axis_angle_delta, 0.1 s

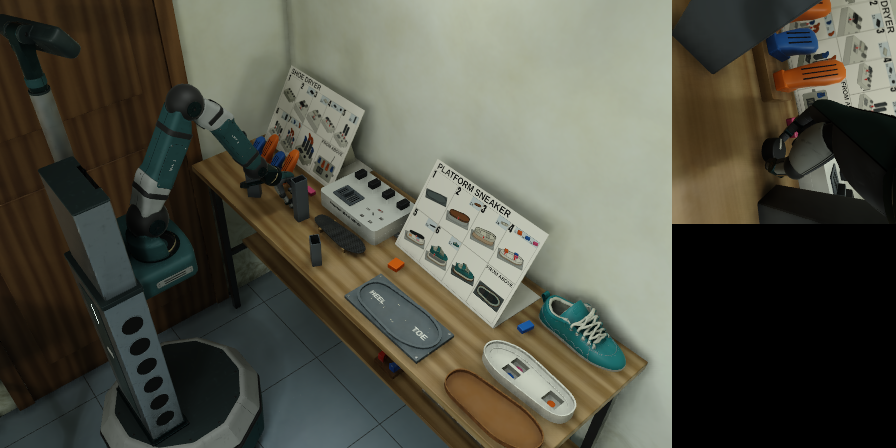R 560 24 22, 19 -33 -92, 86 51 0, 20, tips 16 22 124, 15 71 126, 6 44 74. Base. Camera -359 -1395 1370, 46 60 -66, 78 -63 -2

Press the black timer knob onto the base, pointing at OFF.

position: 0.0 0.0 0.0; gripper: 0.5; thumb: 0.0 0.5 -0.1; index: 0.1 -0.7 -0.2; middle: 0.0 0.0 -0.1
base: 0.0 0.0 0.0
